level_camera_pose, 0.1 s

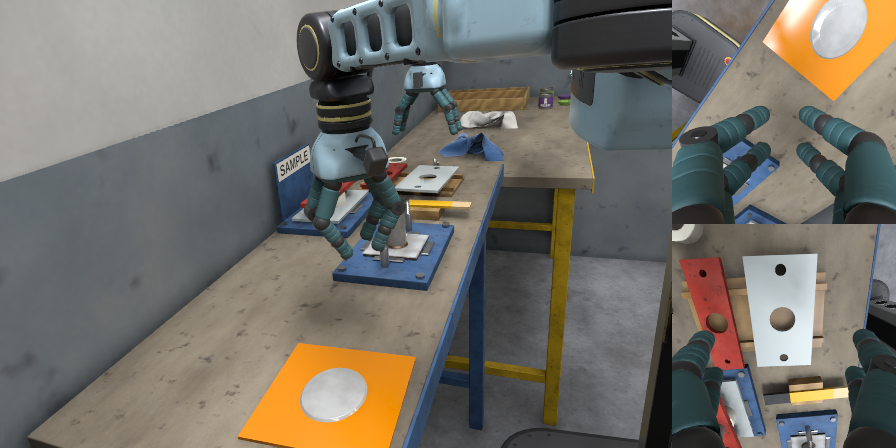R 178 240 1130, 1 100 -2, 88 -1 -47, 112, tips 19 -66 131, 19 66 131, -19 66 131, -19 -66 131. L 1 244 561, 1 100 0, -95 1 -32, 23, tips 19 20 131, 19 -20 131, -19 -20 131, -19 20 131. Base. Camera 378, -4 37 93, 100 10 0
R545560533501600498588499453112t500500500i500500500m500500500r500500500 L500561390501600500405501468023t500500500i500500500m500500500r500500500 B500500500

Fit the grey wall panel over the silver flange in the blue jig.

R544560533500600500589500455112 L500561390501600500405501468024t500500501
